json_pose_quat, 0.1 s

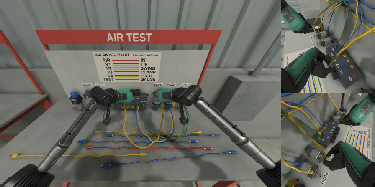R 568 -142 1067, 77 -31 -55, 27 95 -16, 2, tips 18 35 124, 16 58 125, 7 45 62, -10 43 55, -22 42 51. L 569 97 1057, 77 26 -58, -22 97 13, 2, tips 15 -34 123, 16 -58 125, 7 -45 63, -10 -43 56, -22 -42 51. Base. Head 0 30. Camera 116 0 1394, 84 0 -54, 0 -100 0
{"right": {"position": [0.568, -0.142, 1.067], "rotation": [0.454, 0.085, 0.877, -0.134], "gripper": 0.002, "thumb": [0.018, 0.035, 0.124], "index": [0.016, 0.058, 0.125], "middle": [0.007, 0.045, 0.062], "ring": [-0.010, 0.043, 0.055], "little": [-0.022, 0.042, 0.051]}, "left": {"position": [0.569, 0.097, 1.057], "rotation": [0.444, -0.069, 0.887, 0.110], "gripper": 0.002, "thumb": [0.015, -0.034, 0.123], "index": [0.016, -0.058, 0.125], "middle": [0.007, -0.045, 0.063], "ring": [-0.010, -0.043, 0.056], "little": [-0.022, -0.042, 0.051]}, "base": [0.000, 0.000, 0.000], "head": [-0.002, 0.520]}

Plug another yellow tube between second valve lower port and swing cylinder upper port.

{"right": {"position": [0.594, -0.136, 1.054], "rotation": [0.439, 0.038, 0.896, -0.060], "gripper": 0.000, "thumb": [0.020, 0.054, 0.118], "index": [0.019, 0.040, 0.118], "ring": [-0.011, 0.044, 0.055], "little": [-0.021, 0.041, 0.051]}, "left": {"position": [0.595, 0.096, 1.008], "rotation": [0.435, -0.031, 0.899, 0.049], "gripper": 0.000, "thumb": [0.017, -0.052, 0.117], "index": [0.019, -0.039, 0.117], "little": [-0.021, -0.042, 0.050]}, "head": [0.001, 0.518]}
